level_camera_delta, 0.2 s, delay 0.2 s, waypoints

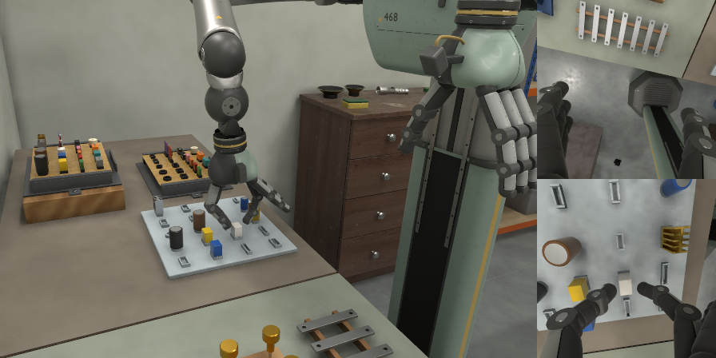R -50 392 774, 8 100 5, 91 -9 41, 24, tips 0 -21 145, 23 102 129, 0 20 146, -23 100 132. L 229 161 491, 1 100 0, -55 1 84, 126, tips 0 76 145, 23 -74 147, 0 -74 147, -23 -74 147. Base. Camera 433, 1 37 93, 100 -3 0

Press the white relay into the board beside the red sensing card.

R498508500500500500488t500507500i500500501m500494500r500503497 L499500500500500501500 B500500500
